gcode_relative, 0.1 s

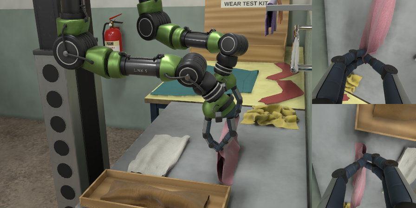R 462 -197 919, 2 0 -100, -97 -25 -2, 0, tips 0 -4 145, 12 7 145, -12 6 146. L 462 58 919, 31 0 -95, -94 -12 -31, 0, tips 0 7 145, 12 -6 146, -12 -5 146. Base. Camera 632 -1183 1405, -32 89 -34, 95 32 -5

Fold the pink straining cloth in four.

T1 G91 G1 X-7.6 Y-0.1 Z-8.1 A0.0 B0.4 C0.0 S0.0
T2 G91 G1 X-8.3 Y0.1 Z-8.3 A0.0 B1.3 C-0.2 S0.2
